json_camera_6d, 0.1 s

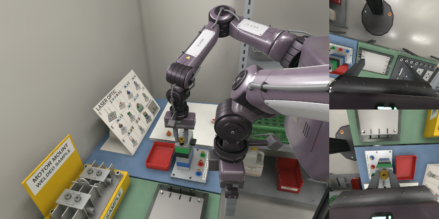R 67 119 902, 10 83 55, -97 -6 25, 26. L 151 192 551, 9 83 56, -12 56 -82, 110. Base. Camera 782, -9 -82 -56
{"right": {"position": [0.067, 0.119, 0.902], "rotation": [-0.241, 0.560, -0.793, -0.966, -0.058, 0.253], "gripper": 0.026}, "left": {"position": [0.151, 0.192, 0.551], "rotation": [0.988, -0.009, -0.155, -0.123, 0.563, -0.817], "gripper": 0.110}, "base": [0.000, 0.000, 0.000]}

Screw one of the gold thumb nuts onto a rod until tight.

{"right": {"position": [0.068, 0.119, 0.902], "rotation": [-0.653, 0.473, -0.591, -0.752, -0.312, 0.581], "gripper": 0.000}, "left": {"position": [0.152, 0.192, 0.551], "rotation": [0.988, -0.008, -0.155, -0.123, 0.563, -0.817], "gripper": 0.110}, "base": [0.000, 0.000, 0.000]}
